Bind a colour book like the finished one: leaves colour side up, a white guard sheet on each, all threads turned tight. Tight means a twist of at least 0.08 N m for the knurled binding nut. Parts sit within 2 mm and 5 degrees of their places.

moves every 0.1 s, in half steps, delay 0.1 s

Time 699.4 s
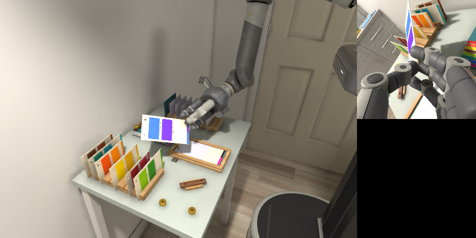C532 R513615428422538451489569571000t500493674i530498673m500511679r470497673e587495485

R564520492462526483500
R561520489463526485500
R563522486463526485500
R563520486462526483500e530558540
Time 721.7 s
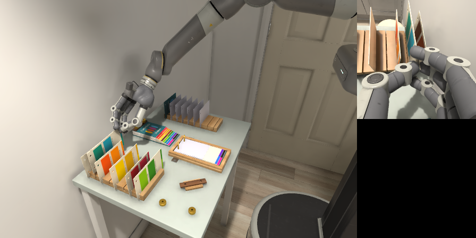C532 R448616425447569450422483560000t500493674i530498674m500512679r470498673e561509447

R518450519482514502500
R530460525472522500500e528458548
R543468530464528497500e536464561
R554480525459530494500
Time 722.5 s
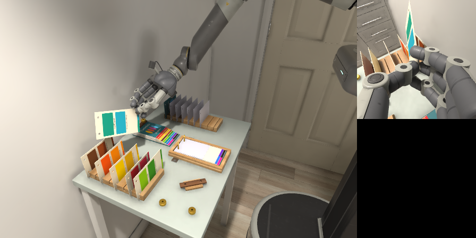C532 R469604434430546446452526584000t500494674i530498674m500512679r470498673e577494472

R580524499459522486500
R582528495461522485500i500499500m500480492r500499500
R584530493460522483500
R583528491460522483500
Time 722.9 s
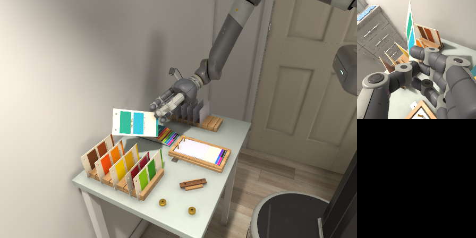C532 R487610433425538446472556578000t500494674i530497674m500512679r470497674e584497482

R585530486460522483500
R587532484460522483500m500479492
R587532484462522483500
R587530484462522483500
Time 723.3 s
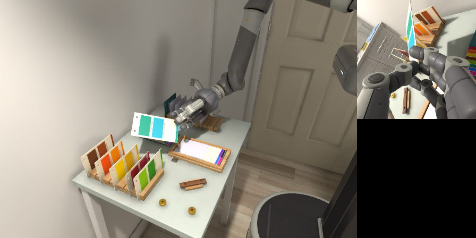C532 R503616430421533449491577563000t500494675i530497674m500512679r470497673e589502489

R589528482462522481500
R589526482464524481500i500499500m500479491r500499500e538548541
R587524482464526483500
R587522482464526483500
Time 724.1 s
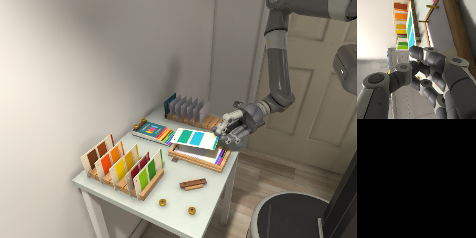C532 R542626423412533466532594509000t500493675i530496674m500512679r470496673e607525506

R530512493487512493500e523534512
R514506497494506497500e515518507
Re504504502
hold
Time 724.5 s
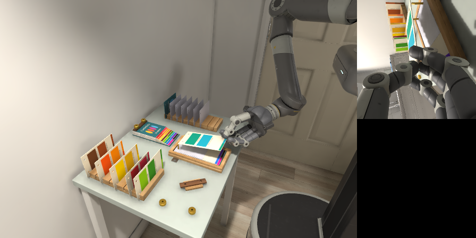C532 R546628422411534470535594501000t500493675i530496674m500512679r470496673e610529508

R500500500500498500500m500478490
R500500500
hold
R498500500
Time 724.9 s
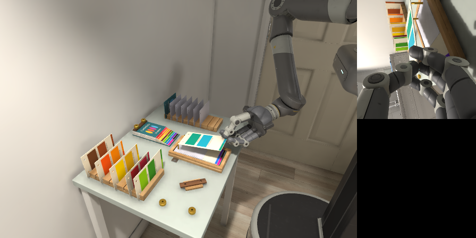C532 R546628422411534469535594501000t500493675i530496673m500512679r470496673e610529508

R492502503502500502500
R485502507502502502500
R483504508502502502500
R487508507
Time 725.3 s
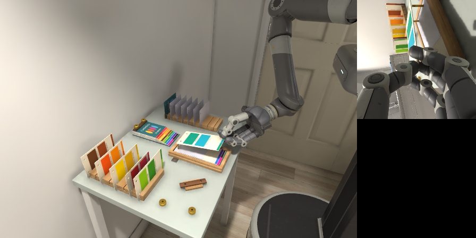C532 R544628423411533470534594502000t500493675i530496673m500512679r470496673e609529507

R492510505t500515493m500477489
R496512502
R498512500
R500510500
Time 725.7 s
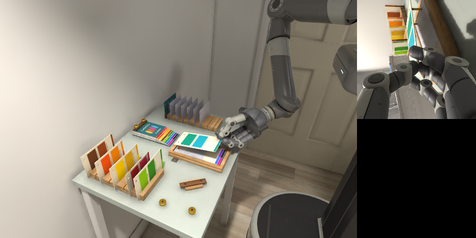C532 R542631424411533470534594502000t500493675i530496673m500511679r470496673e608530507

R500510500500500498500
R500512498497500494500
R498512498495500492500
R496510500497500492500
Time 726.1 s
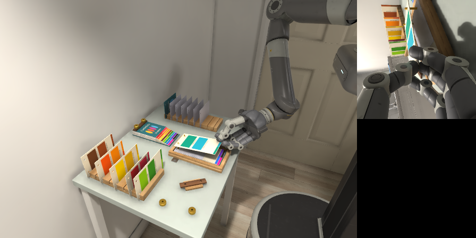C532 R542633424412535469537593500000t500493675i530496673m500511679r470496673e607531506

R498506500497500494500
R498504500
hold
hold
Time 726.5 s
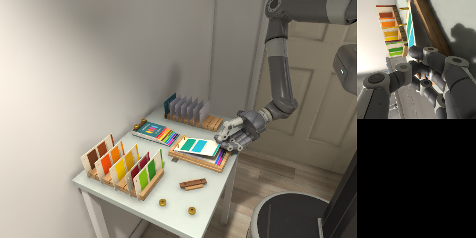C532 R541635424413537469539592499000t500493675i530496673m500511679r470496673e606530505

hold
Rt500508497m500488495
Rt500501500m500499500
Rt500499500i500502500m500501500r500502500
Rt500497499i500503500m500502499r500503500
Rt500496499i500505500m500503499r500505500
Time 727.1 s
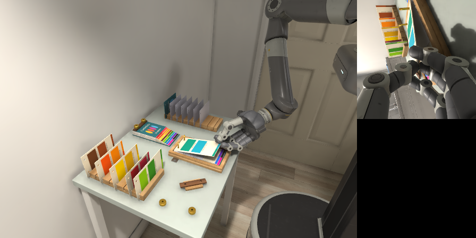C532 R541635424413537469539592499000t500492676i530496673m500513680r470496673e605530505

Rt500493500i500510502m500505499r500511502
Ri500512503r500512503
Ri500511504m500503500r500511504
Ri500508503r500508503
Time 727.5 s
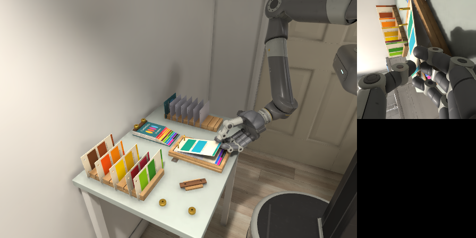C532 R541634424413537469539592499007t500485676i530507675m500516678r470507675e605530505

hold
R506500497t500499500i500503501r500503501
R513500493
R523500488
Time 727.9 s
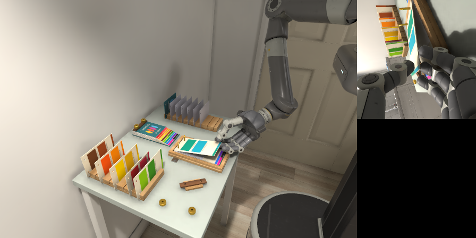C532 R542634424413537469539592499008t500484676i530513678m500516678r470513678e606530505

R531500485m500503500e517518509
R531496487e517514509
R527486492e517500511
R516480503504496502500m500498500
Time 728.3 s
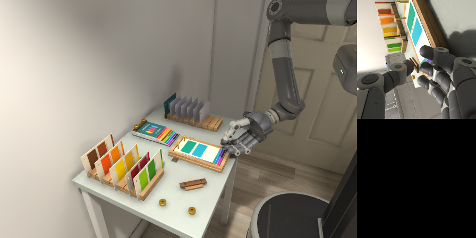C532 R548634421413537469540592500011t500484676i530514678m500518678r470514678e609533507

R504482520513490507500m500496500
R496486541523482512500
R493490557531476513500
R496490565535472513500
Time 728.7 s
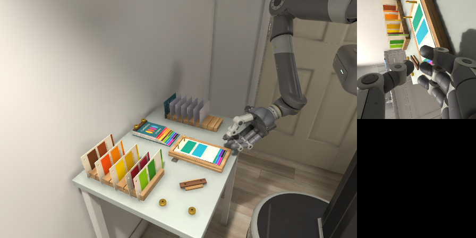C532 R549630427414537465533593515008t500484676i530514678m500515678r470514678e610522508

R496490569537472513500
R498490568539472513500
R498488568539472513500e509436493
R498486568539474511500
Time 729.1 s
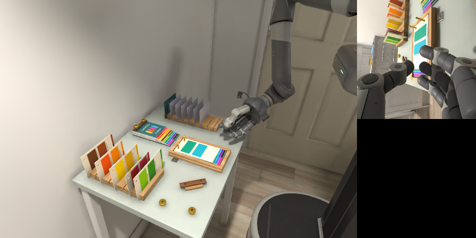C532 R549628440418539459520588544008t500484676i530514678m500515678r470514678e610510507

R500486568539474511500
R500484566539474511500
R498482566541474510500
R498482564541472510500
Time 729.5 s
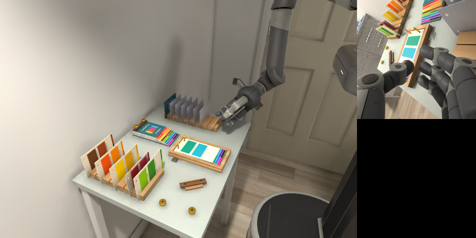C532 R549625455423546455501571570008t500484676i530514678m500515678r470514678e612497504

R497482562539472511500
R495482561539472511500
R495482561539472511500
R493482559537472511500
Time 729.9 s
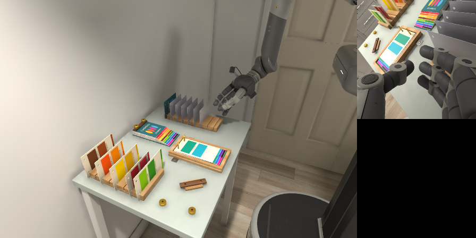C532 R548621471429554455476542588008t500484676i530514678m500515678r470514678e613484499

R491484555537470511500
R486484551535468511500
R484486550535468511500
R482490544533466513500
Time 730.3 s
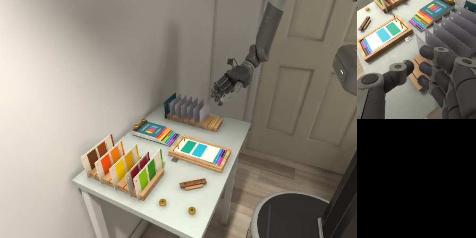C532 R547618482434560455455517588008t500484676i530514678m500515678r470514678e613480497

R477494538531464511500
R473500531529464509500
R472506521525466510500
R475512512517472507500
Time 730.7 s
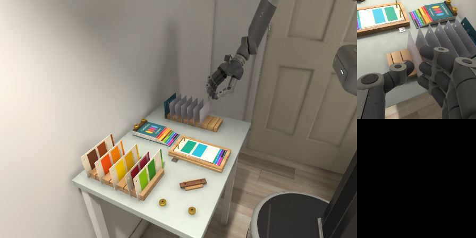C532 R542616490441566453433492573008t500484676i530514678m500515678r470514678e611480495

R480518506510482503500
R486516503506490501500
R494508501502496502500
hold
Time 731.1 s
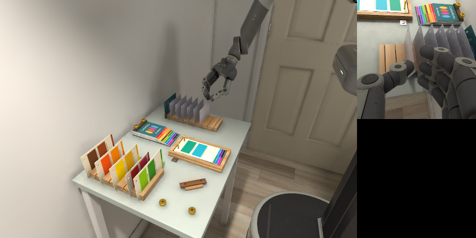C532 R538620492447569451422483561008t500484676i530514678m500515678r470514678e607484495

hold
hold
R500508500
R502518500
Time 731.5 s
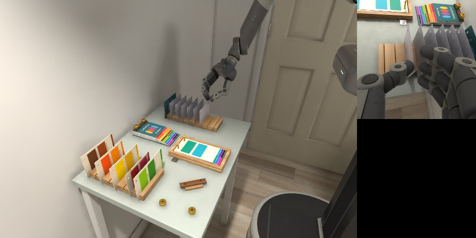C532 R538620492447569451422483560008t500484676i530514678m500515678r470514678e607484496

R502520500
R502518498
R506516495
R508512497
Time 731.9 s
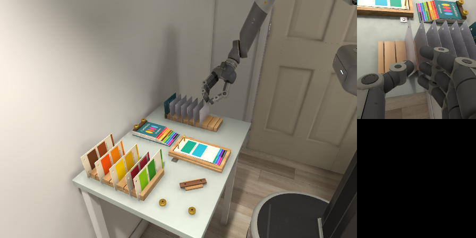C532 R538624492447568450422483560008t500484676i530514678m500515678r470514678e607488497

R506506497
hold
hold
hold
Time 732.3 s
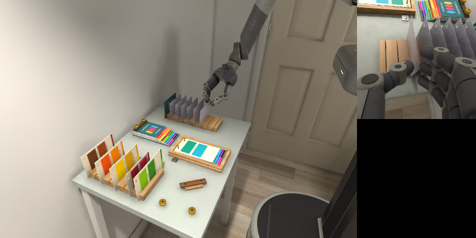C532 R539626491446569451422483561008t500484676i530514678m500515678r470514678e607488498

Rt500505500i500495500m500495500r500495500
hold
Rt500505500i500495500m500495500r500495500
Rt500505500i500496500m500495500r500496500
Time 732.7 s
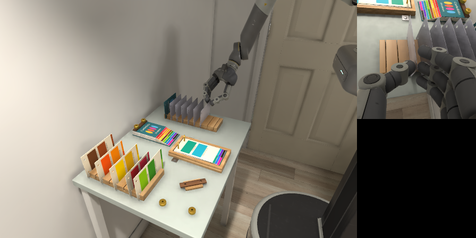C532 R539626491447569451422483560000t500488676i530509678m500511678r470509678e607488498

Rt500507497i500496498m500496498r500497498
Rt500514493i500493497m500492497r500493497
R500496500t500520489i500491495m500489494r500491495
R500492500t500518490
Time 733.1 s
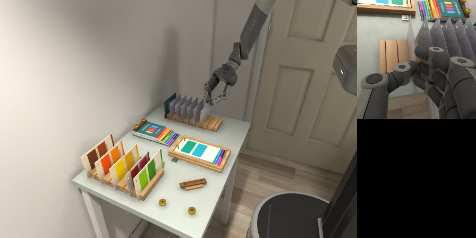C532 R539625491447569451422483560000t500492674i530503675m500511678r470503675e607488498

R500482500t500516492i500494498m500485494r500494498
R500470500t500514493
R500458500t500513493i500499500m500483493r500499500
R500448500t500513493i500499500m500482493r500499500
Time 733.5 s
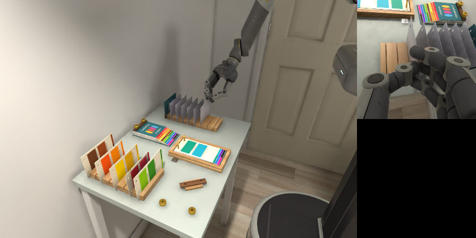C532 R539619491446569451422483561000t500494673i530497673m500512678r470497673e608483496

R499454492496506498500
R500476478488514495500
R497498462477524492500
R496512450467530491500
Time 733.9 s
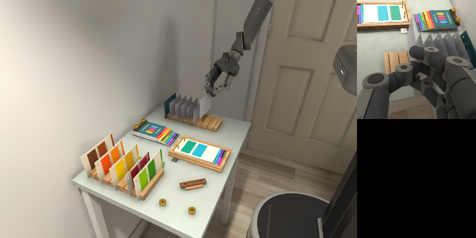C532 R539613487444566451429491570000t500494673i530497673m500512678r470497673e609478493

R497518444463534489500
R499520446463534487500
R499520446463534485500m500481493
R499520446461532487500
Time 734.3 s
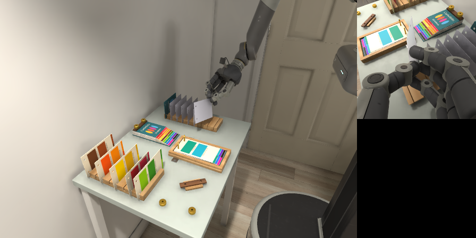C532 R538617476437558449447516583000t500494673i530497673m500512678r470497673e608482495

R499520446461532487500
R499520446459532488500
R499518446459530486500
R499516448459530486500t500513494m500481492
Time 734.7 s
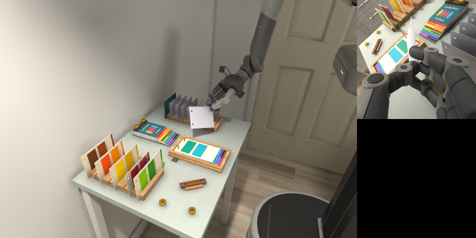C532 R537621463429548448474551582000t500494674i530497673m500512679r470497673e607491499

R499514446459530488500
R499514446459530488500
R499514448459528486500
R499512448459528486500t500514493i500499500m500480491r500499500
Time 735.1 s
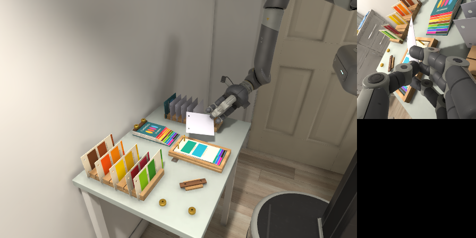C532 R537624451422540451498576565000t500494674i530497673m500512679r470497673e606501502

R499510448461530487500
R499508448461530487500
R497508448459530486500
R497508446459530486500
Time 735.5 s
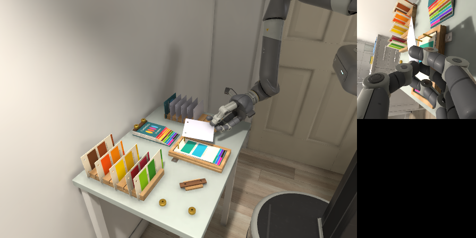C532 R536626439416534458519591536000t500494674i530496673m500512679r470496673e605511504

R499506448463530485500
R498506454469526487500
R499508464475520488500
R498512474481514492500m500479491
